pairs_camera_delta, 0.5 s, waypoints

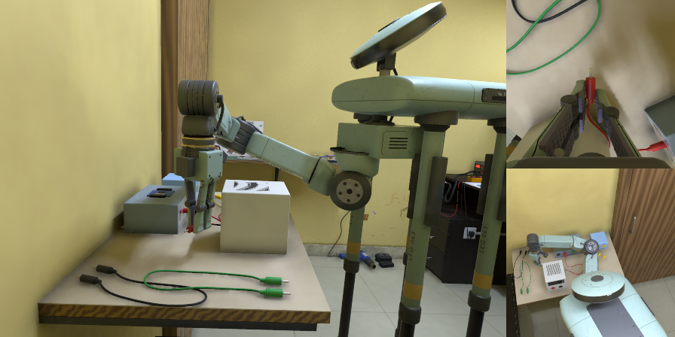R -113 107 686, -4 98 18, -86 -13 50, 13. Base. Camera 307, 4 -98 -17

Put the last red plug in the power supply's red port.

position x=+123 y=-1 z=-29 rotation rx=-1.6 ry=+22.4 rz=+4.5 grip=-12 | base forward=+0 left=+0 turn_left=+0.0
